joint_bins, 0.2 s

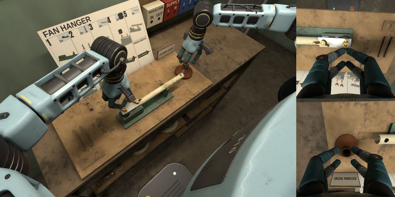R joints 75 70 -86 106 82 -82 -52, 449 -335 96, 0 -1 -100, 3 100 -1, 25, tips 19 -21 131, 19 21 131, -19 21 131, -19 -21 131. L joints 86 24 -94 97 -94 85 163, 449 40 122, 0 0 -100, 0 100 0, 1, tips 19 9 130, 19 -8 132, -19 -7 131, -19 7 131. Torso joints 754. Base. Camera 161 178 625, 39 -38 -84, -65 -76 5

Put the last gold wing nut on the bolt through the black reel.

128 128 128 128 128 128 128 58 128 128 128 128 128 128 128 128 128 128 128 128 128 132 128 140 127 129 136 18 128 130 128 128 126 128 128 126 128 128 130 128 128 128 128 128
